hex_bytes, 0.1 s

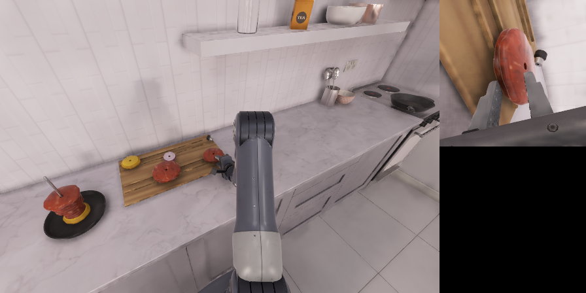R -8 656 686, -42 35 84, -15 -94 31, 30. Base. Camera 701, 0 63 77, 100 0 0

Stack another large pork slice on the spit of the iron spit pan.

80280F80B800800800BA0800800800
